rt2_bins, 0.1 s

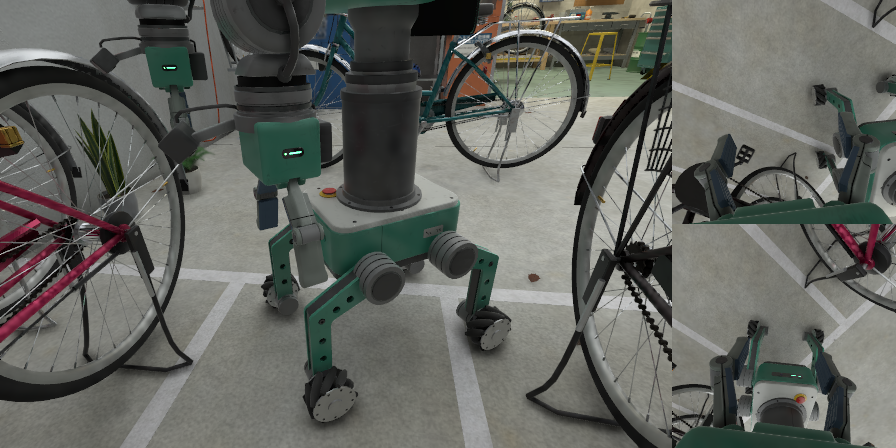R 385 55 588, 4 -3 -100, -7 -100 2, 78. L 314 350 533, 3 3 -100, 7 -100 -3, 109. Base. Camera 385 648 724, -34 -81 -47, -91 40 -3

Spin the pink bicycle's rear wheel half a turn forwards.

0 122 115 124 124 121 117 171 124 127 124 133 122 139 102 128 128 128
